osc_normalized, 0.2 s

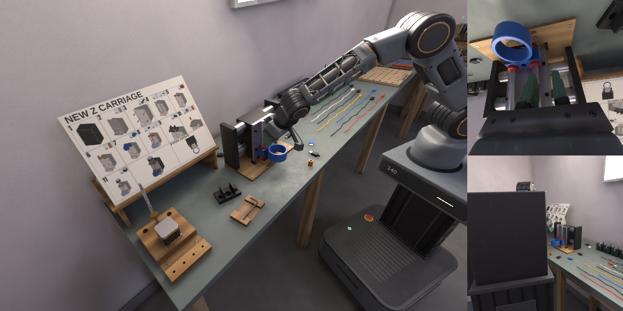R 535 -312 171, 16 -46 -87, 94 33 0, 25. Base. Camera 921 276 637, -29 -74 -61, -90 42 -8

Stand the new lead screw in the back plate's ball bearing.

[0.100, 0.037, 0.135, 0.215, 0.072, 0.003, 0.51, 0.000, 0.000, 0.000]
